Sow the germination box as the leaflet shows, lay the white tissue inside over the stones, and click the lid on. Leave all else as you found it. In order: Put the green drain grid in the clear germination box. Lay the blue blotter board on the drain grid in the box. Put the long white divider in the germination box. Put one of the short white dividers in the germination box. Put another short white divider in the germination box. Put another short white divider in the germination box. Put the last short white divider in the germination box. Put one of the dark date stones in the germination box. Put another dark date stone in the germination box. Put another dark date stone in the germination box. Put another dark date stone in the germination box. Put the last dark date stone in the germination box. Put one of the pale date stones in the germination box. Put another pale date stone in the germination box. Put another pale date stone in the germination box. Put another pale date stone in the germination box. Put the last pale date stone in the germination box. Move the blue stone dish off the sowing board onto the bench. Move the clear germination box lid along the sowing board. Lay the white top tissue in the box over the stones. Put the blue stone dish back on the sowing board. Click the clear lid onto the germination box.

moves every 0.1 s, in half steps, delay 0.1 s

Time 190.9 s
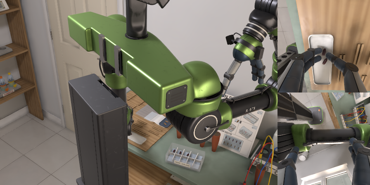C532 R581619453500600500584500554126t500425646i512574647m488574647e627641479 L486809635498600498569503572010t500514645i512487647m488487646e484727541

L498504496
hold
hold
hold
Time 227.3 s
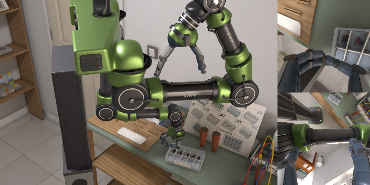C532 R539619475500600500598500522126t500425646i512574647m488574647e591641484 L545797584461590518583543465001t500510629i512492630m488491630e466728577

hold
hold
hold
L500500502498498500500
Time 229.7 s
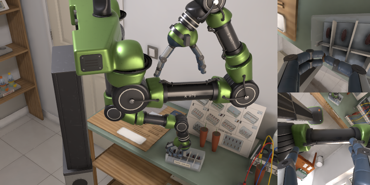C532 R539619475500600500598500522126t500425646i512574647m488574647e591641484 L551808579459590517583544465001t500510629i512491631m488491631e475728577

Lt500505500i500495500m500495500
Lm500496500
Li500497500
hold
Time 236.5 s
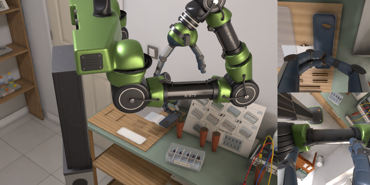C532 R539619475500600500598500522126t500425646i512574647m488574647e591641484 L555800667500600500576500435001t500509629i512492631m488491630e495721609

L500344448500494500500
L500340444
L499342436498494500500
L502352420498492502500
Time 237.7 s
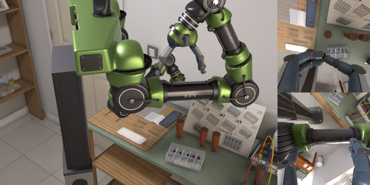C532 R539619475500600500598500522126t500425646i512574647m488574647e591641484 L557745619500600501586501449001t500509629i512492630m488491630e479728582

L501582359498486498500
L501610380498488498500
L500630398500490498500
L500646418500492498500
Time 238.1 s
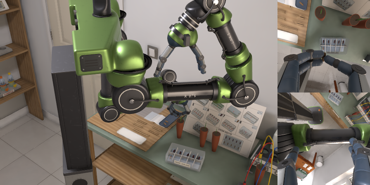C532 R539619475500600500598500522126t500425646i512574647m488574647e591641484 L558757595500600500590501456001t500509629i512492630m488491630e465728574

L499654432500494498500
L500656444500494498500
L500648450
L499624460500496498500
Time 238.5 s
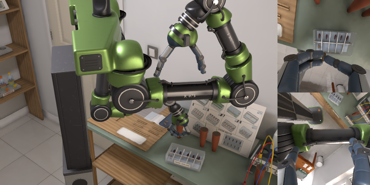C532 R539619475500600500598500522126t500425646i512574647m488574647e591641484 L558781582499600500592501460001t500509629i512492630m488491630e457727575

L498594470
L497556482
hold
hold
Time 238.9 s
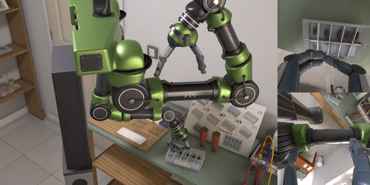C532 R539619475500600500598500522126t500425646i512574647m488574647e591641484 L558798576500600500592500462001t500509629i512492630m488491630e457727576

hold
hold
L498522500
L496544500498498500500
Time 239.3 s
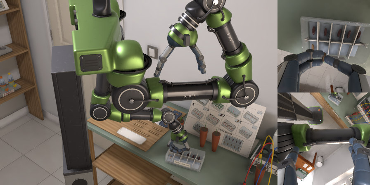C532 R539619475500600500598500522126t500425646i512574647m488574647e591641484 L558800576500600500592500462001t500509629i512492630m488491630e457727576

L496558500
L496554500
L498536500500500500500
hold
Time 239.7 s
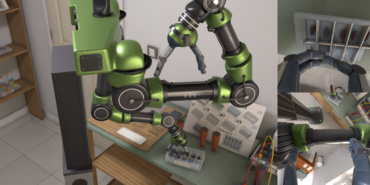C532 R539619475500600500598500522126t500425646i512574647m488574647e591641484 L558808576500600499593500462001t500509629i512492630m488491630e459727576

hold
hold
hold
Li500501500m500501500
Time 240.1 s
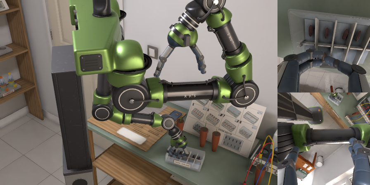C532 R539619475500600500598500522126t500425646i512574647m488574647e591641484 L558810576500600500593500462001t500509629i512492630m488491630e459727576

Lt500501500i500501500m500501500
Lt500502500i500498500m500498500
Lt500503500i500497500m500497500
Lt500504500i500495500m500495500
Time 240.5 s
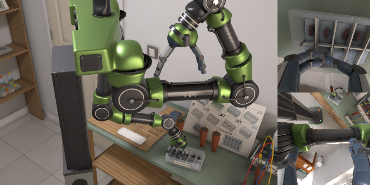C532 R539619475500600500598500522126t500425646i512574647m488574647e591641484 L558810576500600500593500462003t500511629i512491631m488490631e459727576

Lt500504500i500495500
hold
hold
L498488500
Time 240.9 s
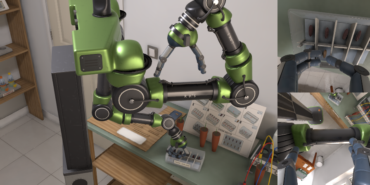C532 R539619475500600500598500522126t500425646i512574647m488574647e591641484 L558810576500600500593500462011t500515629i512486631m488486631e459727576

L498468500
L498436506
L501402516500496500500t500500501
L502374528500494500500
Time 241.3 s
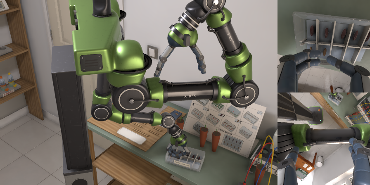C532 R539619475500600500598500522126t500425646i512574647m488574647e591641484 L558806576500600500593500462012t500515629i512486631m488486631e458727576

L503360542500490500500
L504354550500488500500
L504352556500486500500
L505352562500484502500
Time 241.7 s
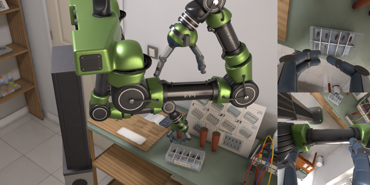C532 R539619475500600500598500522126t500425646i512574647m488574647e591641484 L559784582500600499594499466012t500515630i512486631m488486631e456727575

L506358572500482502500
L507368588500480502500
L508382606502476502500
L509402622502470502500
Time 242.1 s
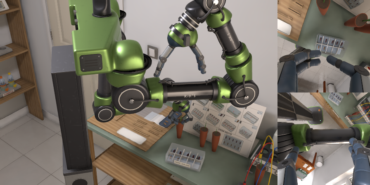C532 R539619475500600500598500522126t500425646i512574647m488574647e591641484 L560761593500600499597499476012t500515630i512486631m488486631e463728574

L513426637502466502500
L513450647500464502500
L514470655500462500500
L512490658502462500500
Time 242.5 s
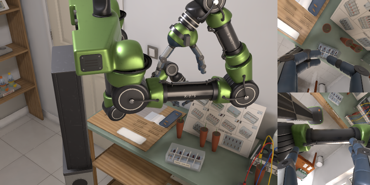C532 R539619475500600500598500522126t500425646i512574647m488574647e591641484 L562747615500600499600500493012t500515630i512486631m488486631e476728579

L512508660502462500500
L512530654502464500500
L513550647502464500500
L512576633502468500500
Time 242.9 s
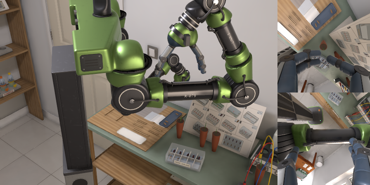C532 R539619475500600500598500522126t500425646i512574647m488574647e591641484 L564747640500600499599500515012t500515630i512486631m488486631e486727588

L511598619502470500500
L508620600502476500500
L506634582504480500500
L505644566504484500500
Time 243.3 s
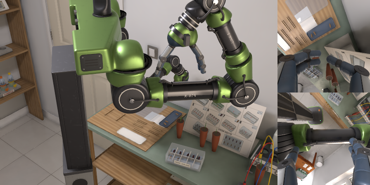C532 R539619475500600500598500522126t500425646i512574647m488574647e591641484 L567761661500600498595501532012t500515630i512486631m488486631e491725596

L504648556504486500500
L502648550502486500500
L502644546502488498500
L501626538502490498500
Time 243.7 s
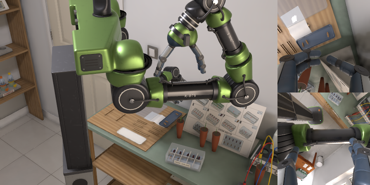C532 R539619475500600500598500522126t500425646i512574647m488574647e591641484 L568785672499600499592501540012t500515630i512486631m488486631e495723601

L500600528504492498500
L499566518504494500500
L499534508
hold
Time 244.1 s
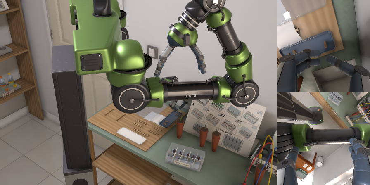C532 R539619475500600500598500522126t500425646i512574647m488574647e591641484 L568804678499600499589501545012t500515630i512486631m488486631e500720608

hold
hold
hold
hold
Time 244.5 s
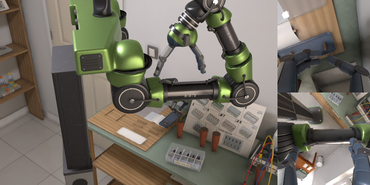C532 R539619475500600500598500522126t500425646i512574647m488574647e591641484 L568805678500600500589500546012t500515630i512486631m488486631e500720608

hold
L497522508500502498500t500502500i500498500m500498500
L495542514500504498500
L493554517
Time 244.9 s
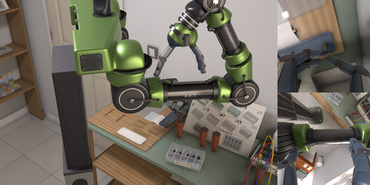C532 R539619475500600500598500522126t500425646i512574647m488574647e591641484 L568806679500600500589500545013t500515630i512485631m488486631e500719609

L495550510
L496534504500502500500
hold
hold
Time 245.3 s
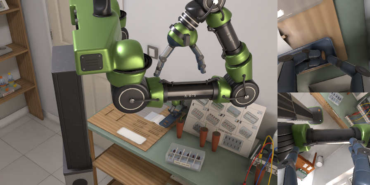C532 R539619475500600500598500522126t500425646i512574647m488574647e591641484 L568814681500600500590500544015t500516629i512484631m488484631e504715616

hold
Lt500502501
hold
Lt500496501i500505500m500505500
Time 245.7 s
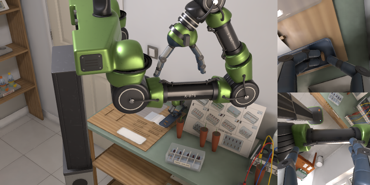C532 R539619475500600500598500522126t500425646i512574647m488574647e591641484 L568814681500600500590500543015t500516629i512484631m488484631e504715616

hold
Li500505500m500505500
Lt500496501i500505500m500505500
Lt500496501i500505500m500505500
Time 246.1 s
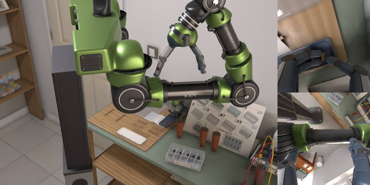C532 R539619475500600500598500522126t500425646i512574647m488574647e591641484 L568814681500600500590500543007t500512629i512488631m488489631e505715616

Lt500496501i500505500m500505500
Lt500501500i500501499m500501499
Lt500499498i500501498m500502498
hold
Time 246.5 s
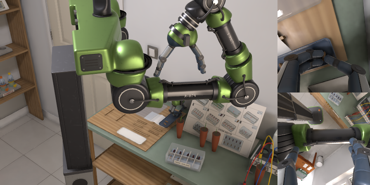C532 R539619475500600500598500522126t500425646i512574647m488574647e591641484 L568814681500600500590500543002t500510629i512491631m488491631e504715616

Lt500498499i500501499m500501499
L496496496
L496490496
L496482496
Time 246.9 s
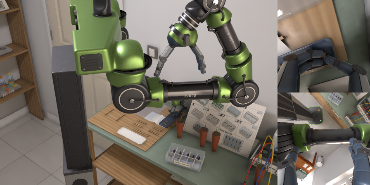C532 R539619475500600500598500522126t500425646i512574647m488574647e591641484 L568815681500600500590500543002t500510628i512491630m488492630e504715616

L498472496
L498462498
L498454498
L498460498
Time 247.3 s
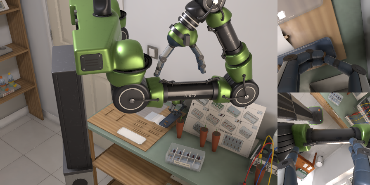C532 R539619475500600500598500522126t500425646i512574647m488574647e591641484 L567811681500600500590500543001t500509628i512491630m488492630e502717613

L498472498
hold
hold
hold
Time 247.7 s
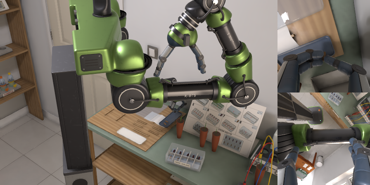C532 R539619475500600500598500522126t500425646i512574647m488574647e591641484 L567806681500600500590500543001t500509628i512491630m488492630e501718611

hold
hold
hold
L500496496
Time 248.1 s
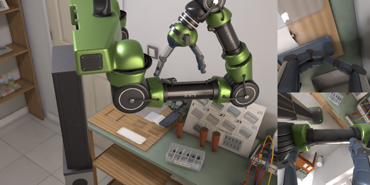C532 R539619475500600500598500522126t500425646i512574647m488574647e591641484 L567806681500600500590500543001t500509628i512491630m488492630e501718611

hold
hold
hold
L499476492500502500500
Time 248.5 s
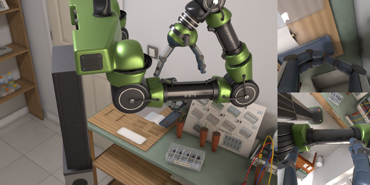C532 R539619475500600500598500522126t500425646i512574647m488574647e591641484 L567806681500600500590500543001t500509628i512491630m488492630e500718611

L499452482500504500500
L498412468500506500500
L497382456500508500500
L498358448500510500500
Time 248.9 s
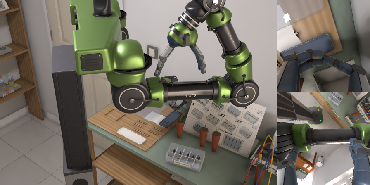C532 R539619475500600500598500522126t500425646i512574647m488574647e591641484 L567800679500600500591500542001t500509628i512491630m488492630e498720607

L498346444500512500500
L497344438500514500500
L497346432500516500500
L498356418498518502500
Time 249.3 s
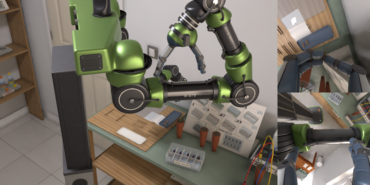C532 R539619475500600500598500522126t500425646i512574647m488574647e591641484 L567776670501600501593499536001t500509628i512491630m488492630e493724599

L496366402498522502500
L497386380498526502500
L495408362498530500500
L496436346498534500500
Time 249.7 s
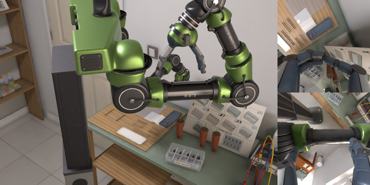C532 R539619475500600500598500522126t500425646i512574647m488574647e591641484 L567753655500600501597499525001t500509628i512491630m488492630e491726594

L496460338498536500500
L497482334498538502500
L497498332498538502500
L497518334498538500500
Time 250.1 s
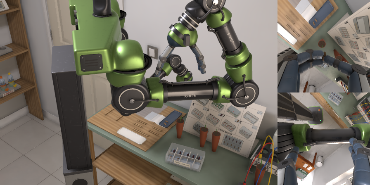C532 R539619475500600500598500522126t500425646i512574647m488574647e591641484 L567745630500600501600500506001t500509628i512491630m488492630e485728585

L498538338498536500500
L496564348498534500500
L497586360498532500500
L497612378498528500500
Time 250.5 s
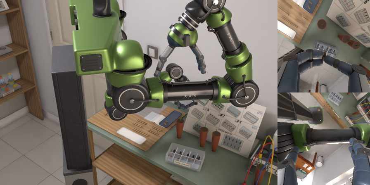C532 R539619475500600500598500522126t500425646i512574647m488574647e591641484 L567750603500600501599500485001t500509628i512491630m488492630e475728578

L498630396498524498500
L497644414498520498500
L496652428498516498500
L497652436498514498500
